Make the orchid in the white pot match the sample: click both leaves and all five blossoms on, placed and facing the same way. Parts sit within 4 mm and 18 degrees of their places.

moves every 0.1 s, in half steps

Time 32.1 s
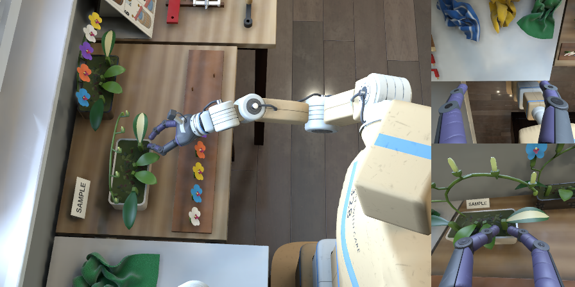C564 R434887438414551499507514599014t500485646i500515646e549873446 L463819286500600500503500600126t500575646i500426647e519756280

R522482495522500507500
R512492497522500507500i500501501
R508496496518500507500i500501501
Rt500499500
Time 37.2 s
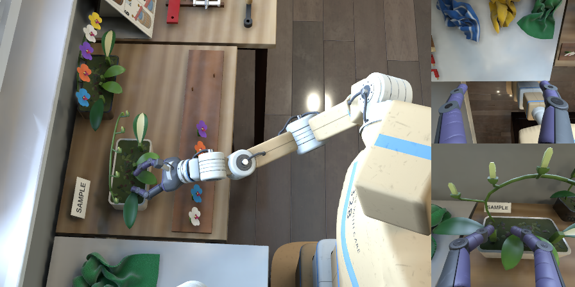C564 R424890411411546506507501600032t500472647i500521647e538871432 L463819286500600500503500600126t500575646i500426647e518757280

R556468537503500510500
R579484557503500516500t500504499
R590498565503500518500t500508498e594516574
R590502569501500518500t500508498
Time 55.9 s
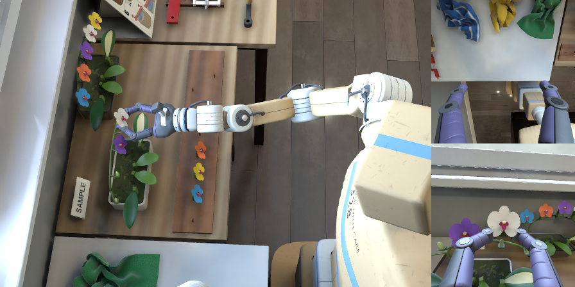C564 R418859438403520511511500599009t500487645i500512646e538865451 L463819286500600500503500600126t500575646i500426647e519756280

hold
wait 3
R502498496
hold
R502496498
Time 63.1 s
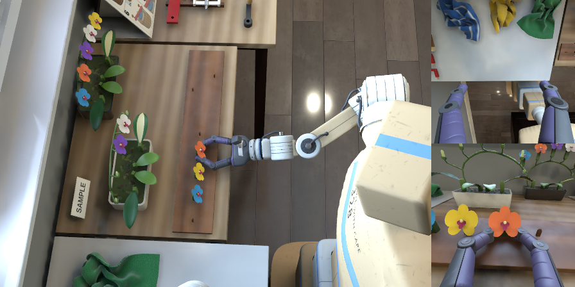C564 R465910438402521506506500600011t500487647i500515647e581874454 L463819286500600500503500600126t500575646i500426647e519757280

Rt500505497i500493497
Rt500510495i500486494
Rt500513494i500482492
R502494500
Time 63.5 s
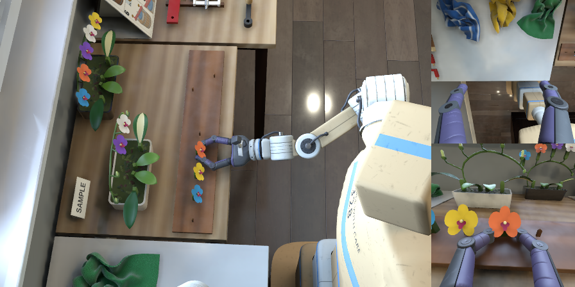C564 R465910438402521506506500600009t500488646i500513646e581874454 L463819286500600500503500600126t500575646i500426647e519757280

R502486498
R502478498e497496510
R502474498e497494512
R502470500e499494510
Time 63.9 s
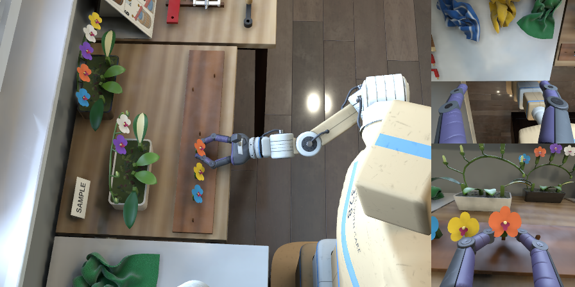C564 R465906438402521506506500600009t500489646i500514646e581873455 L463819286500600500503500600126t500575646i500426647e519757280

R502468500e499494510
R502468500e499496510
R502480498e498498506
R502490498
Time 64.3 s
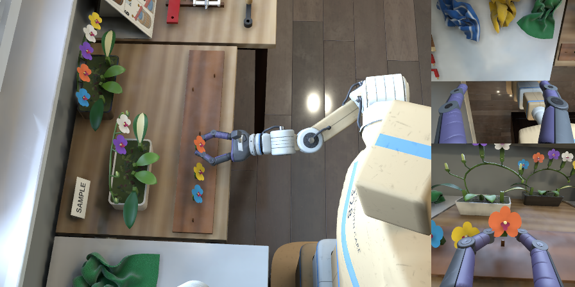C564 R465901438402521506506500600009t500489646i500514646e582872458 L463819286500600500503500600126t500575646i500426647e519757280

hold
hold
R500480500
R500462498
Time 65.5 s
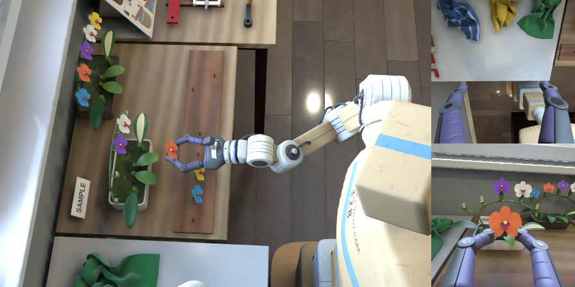C564 R447872419403521510510499600009t500489646i500514646e563878442 L463819286500600500503500600126t500575646i500426647e519757280

R440442434500504500500
R438444438500504500500
R431452448
R424464461500502500500
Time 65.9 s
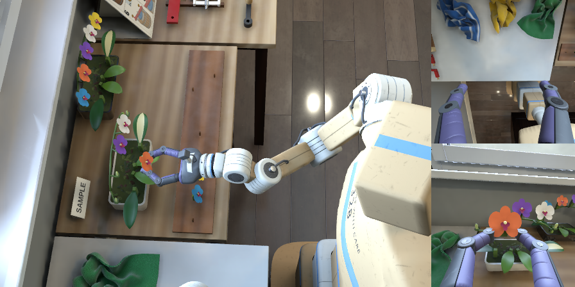C564 R432862408403521512512499599009t500489646i500514646e546875426 L463819286499600500503500600126t500575646i500426647e519756280

R423480479e430464472
R426492494
R440498502
R460500506
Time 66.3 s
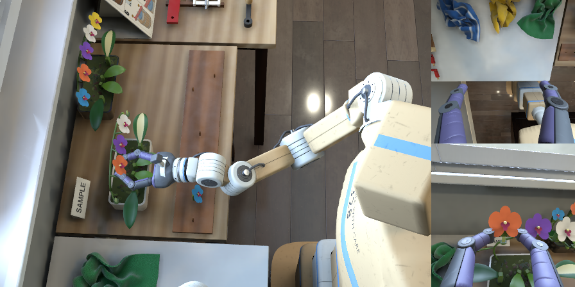C564 R418860406403521513513499599009t500489646i500514646e534869421 L463819286500600500503500600126t500575646i500426647e519756279

R480500505
R494498504500500500500
hold
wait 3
R504498502
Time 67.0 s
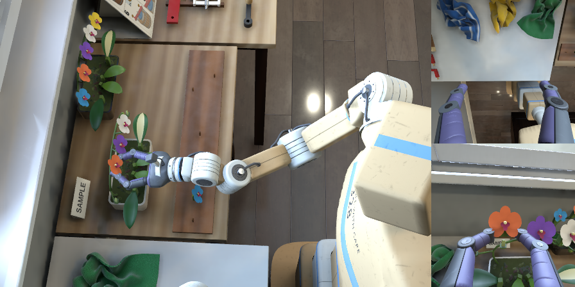C564 R416861406403521513513499599009t500489646i500514646e532867420 L463819286500600500503500600126t500575646i500426647e519756279

hold
R504496502
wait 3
R502508500
R502516500
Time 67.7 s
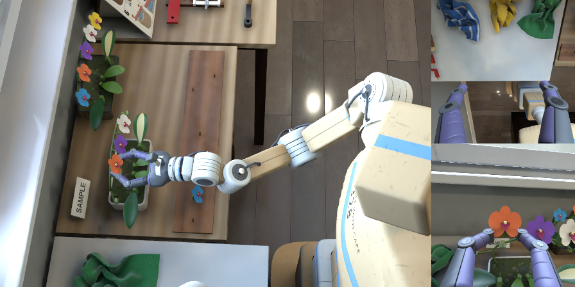C564 R416861406403521513513499599009t500489646i500514646e532868420 L463819286500600500503500600126t500575646i500426647e519756279

R504520500
R504516500
R502514500
R502514500
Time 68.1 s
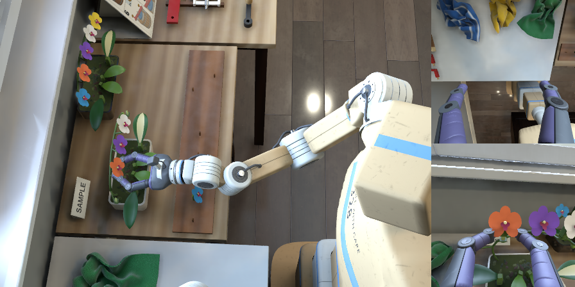C564 R416866406403521513513499599009t500489646i500514646e533869420 L463819286500600500503500600126t500575646i500426647e519756279

R502512502
R502510502
R502504500
R502500500
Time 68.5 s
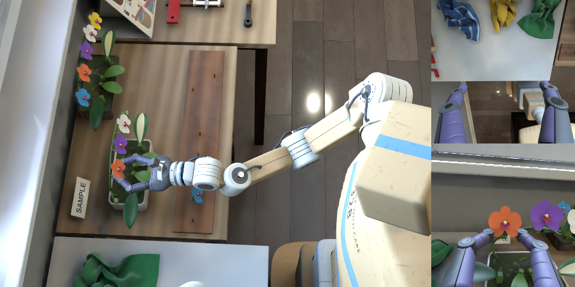C564 R416868406403521513513499599009t500489646i500514646e534869420 L463819286500600500503500600126t500575646i500426647e519756280

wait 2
Rt500506498i500491497
Rt500501500i500499500
R502500500t500498500i500502500
Rt500496500i500504500
Rt500491500i500507500
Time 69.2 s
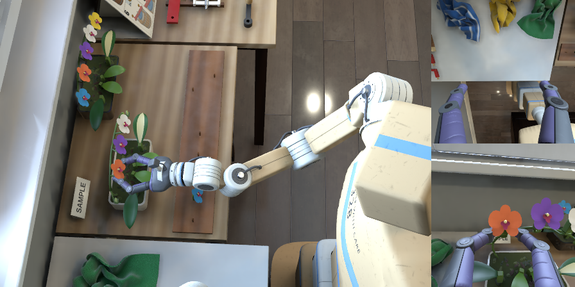C564 R416869406403521513513499599015t500485646i500517646e534869420 L463819286500600500503500600126t500575646i500426647e519756280

Rt500491500i500508500
Rt500494500i500504500
hold
R504496502
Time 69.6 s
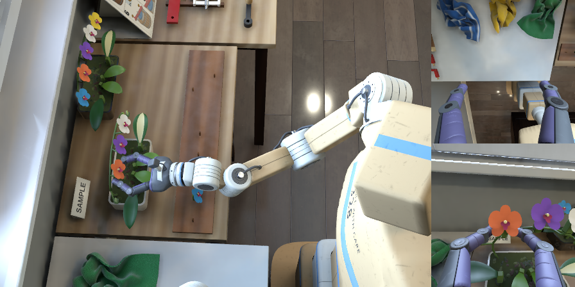C564 R416868406403521513513499599028t500478646i500522646e534869420 L463819286500600500503500600126t500575646i500426647e519756279

R506498502
R516498501
R530496498
R548498497e525516510
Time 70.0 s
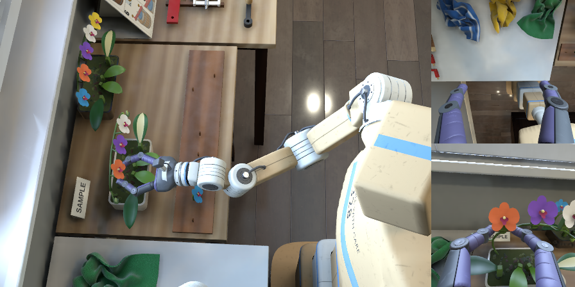C564 R420869406403521513513499599028t500478646i500522646e536871420 L463819286500600500503500600126t500575646i500426647e519756279

R564500498e537522514
R576510504e551528519
R587528513e568530528
R595542524500498500500
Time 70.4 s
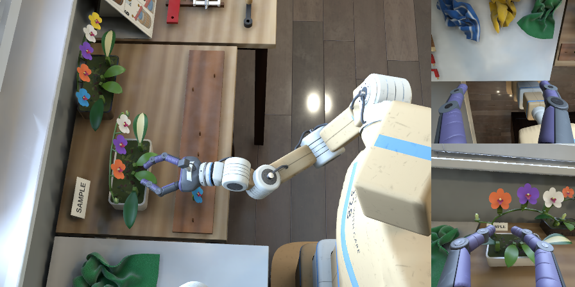C564 R436873408403522512512499599028t500478646i500522646e548876425 L463819286500600500503500600126t500575646i500426647e519756280

R597548528500496502500
R596552530500496502500
R596554530500496502500
R596554530
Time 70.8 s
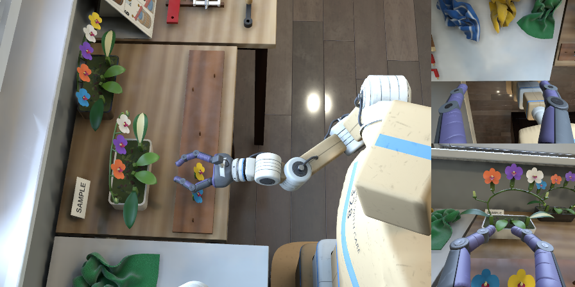C564 R456884414403521509509499600028t500478646i500522646e568880435 L463819286500600500503500600126t500575646i500426647e519756280

R597552528500496500500e589490553
R591548525498496500500e577484553
R587546525
R571538520500498502500
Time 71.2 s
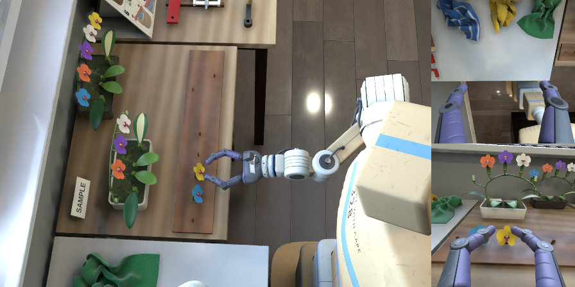C564 R474894419403521507507500600028t500478646i500522646e586877446 L463819286500600500503500600126t500575646i500426647e519757280

R553528515
R534516508500498500500
R514506503
hold
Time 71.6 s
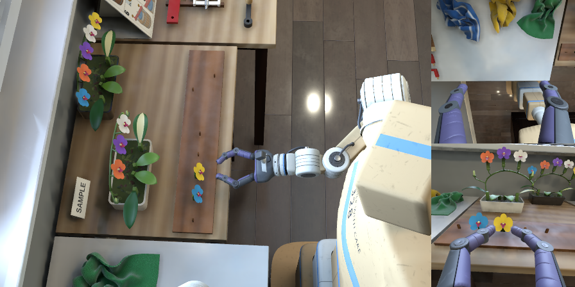C564 R480898421402521506506500600028t500478646i500522646e592874449 L463819286500600500503500600126t500575646i500426647e519757280

hold
R502496500
R498504500
R490518501
R478534501500502500500
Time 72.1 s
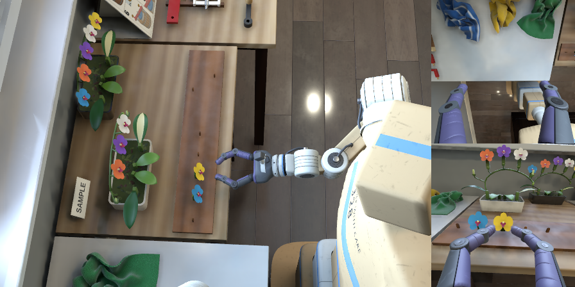C564 R479900421402521506506500600028t500478646i500522646e591875448 L463819286500600500503500600126t500575646i500426647e519757280

R466546502
R458546502
R454532503
R454516503
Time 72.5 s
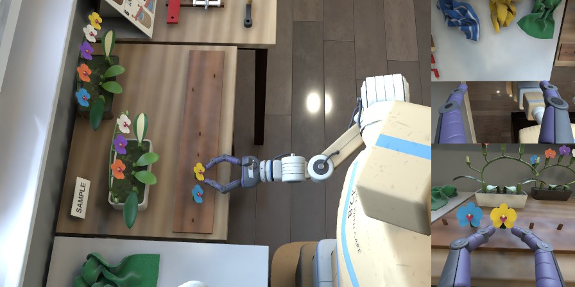C564 R470909421402520507507500600028t500478646i500522646e584878444 L463819286500600500503500600126t500575646i500426647e519757280

R462504504
R474500502
R488498501
hold
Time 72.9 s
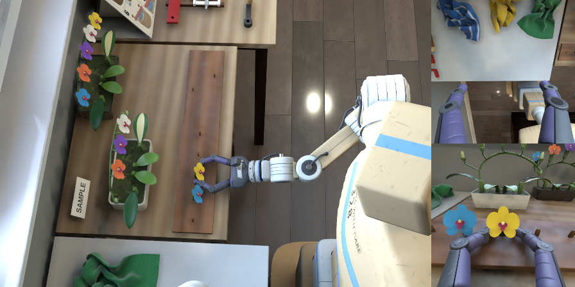C564 R464910422402521507507500600028t500478646i500522646e579879443 L463819286500600500503500600126t500575646i500426647e519757280

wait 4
R500496498
hold
R502498498
hold
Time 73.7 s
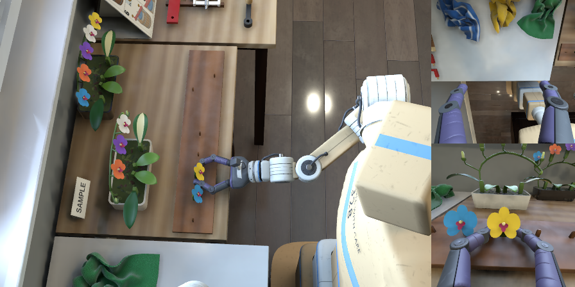C564 R464910422402521507507500600028t500478646i500522646e578879443 L463819286500600500503500600126t500575646i500426647e519757280

hold
Rt500505500i500495500
hold
Rt500505500
Rt500505500i500495500
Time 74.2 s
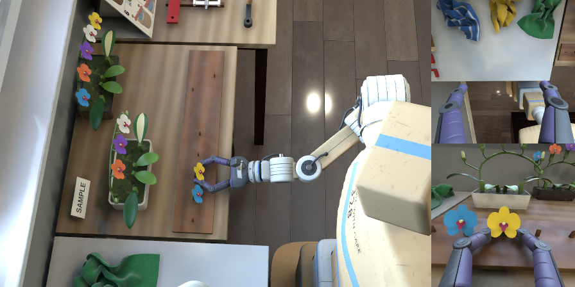C564 R464910422402521507507500600019t500483646i500518646e579879443 L463819286500600500503500600126t500575646i500426647e519757280

Rt500505500i500495500
Rt500505500
Rt500501500i500495500
Rt500503499i500497499
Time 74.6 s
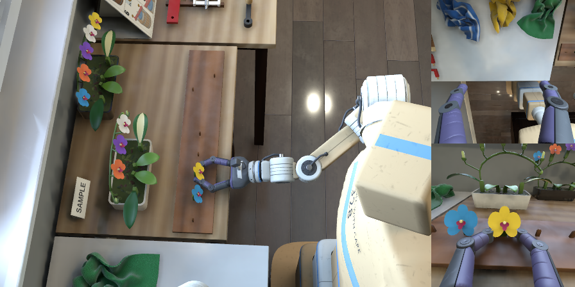C564 R464910421402521506507500600012t500486647i500514647e579879443 L463819286500600500503500600126t500575646i500426647e519757280

Rt500507497i500490496
Rt500512495i500485493
R500492498t500513494i500483492
R502482500e496498506
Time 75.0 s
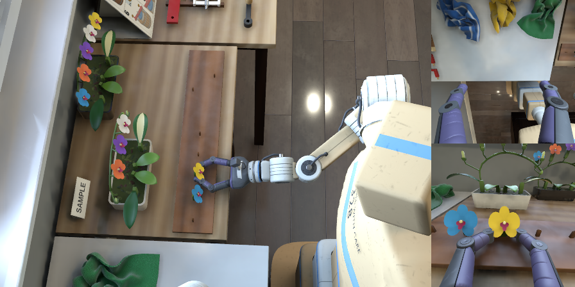C564 R464909421402521507507500600008t500488646i500513646e579879443 L463819286500600500503500600126t500575646i500426647e519757280

R502474500i500483493e495496510
R502470500t500511495e497496510
R502468500e500498506
R502468500e500498506
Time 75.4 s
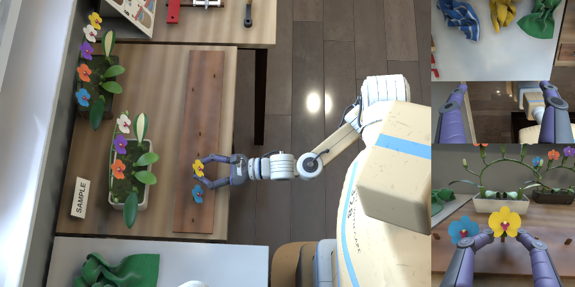C564 R464904421402521506507500600008t500488645i500513646e579878445 L463819286500600500503500600126t500575646i500426647e519757280

R502474500e498500504
Re496500502
hold
hold
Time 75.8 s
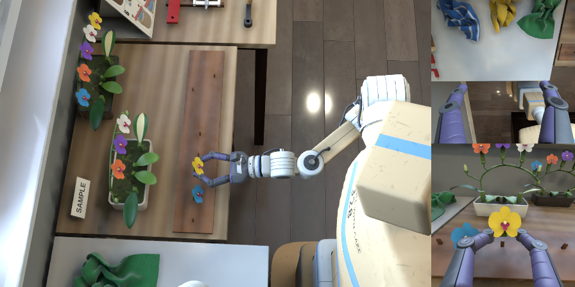C564 R464901422402521507507500600009t500488645i500513646e579878446 L463819286500600500503500600126t500575646i500426647e519757280

R502480500
R500458500
R493434510
R483420521500502502500
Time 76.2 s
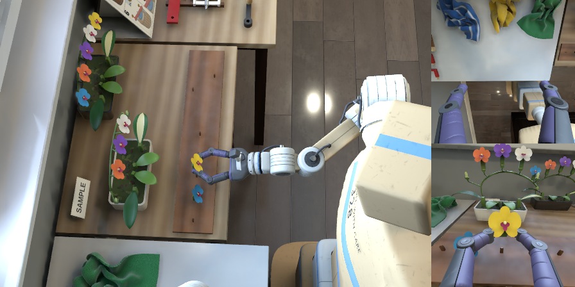C564 R463894422402521507507500600009t500488645i500513646e579877448 L463819286500600500503500600126t500575646i500426647e519757280

R466416540502504502500
R451424555502506500500e448484537
R440432567502506500500e439476545
R438436572502506500500e441472545
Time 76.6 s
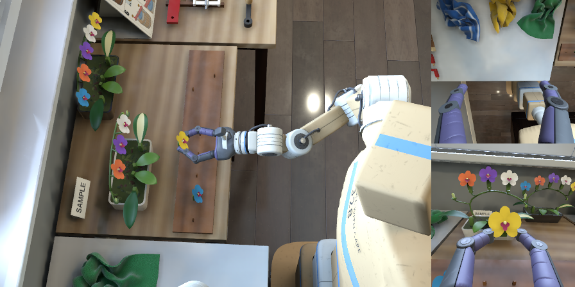C564 R453878433403521510510499599009t500488645i500513646e570874455 L463819286500600500503500600126t500575646i500426647e519757280

R438440572502506500500e443468543
R436442570500506500500e442466539
R428448562500506500500e436468524
R425462548500504500500e433474508
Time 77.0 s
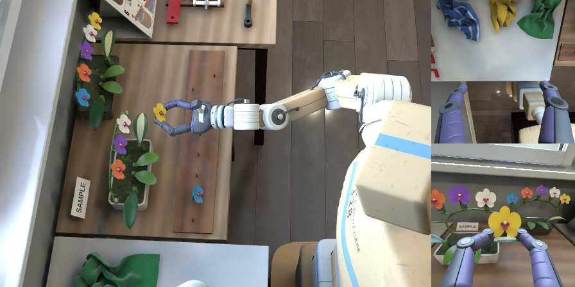C564 R439867447403521515515498599009t500488645i500513646e558867462 L463819286499600500503500600126t500575646i500426647e519756280

R420476533
R421488519
R436494506500500500500
R454498499
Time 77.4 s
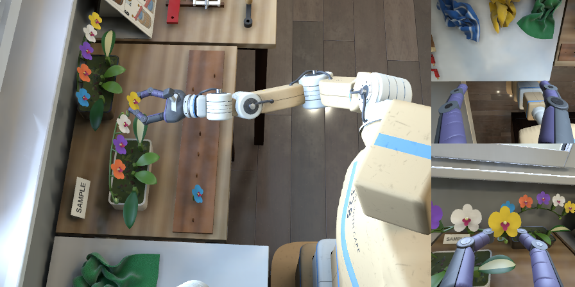C564 R423864453403520516516498599009t500488645i500513646e545864459 L463819286500600500503500600126t500575646i500426647e519756279

R476500497
hold
hold
hold
hold
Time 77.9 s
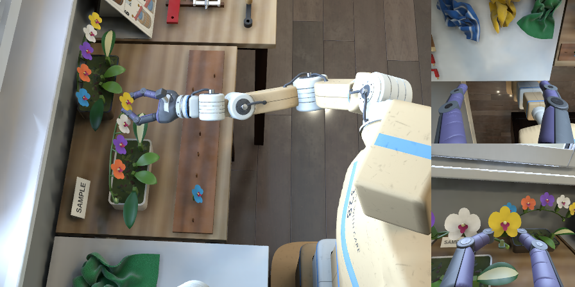C564 R419865453403520516516498599009t500488645i500513646e542863458 L463819286500600500503500600126t500575646i500426647e519756279

R502508498t500511496i500482492
R502518498
R502520498
R502514498
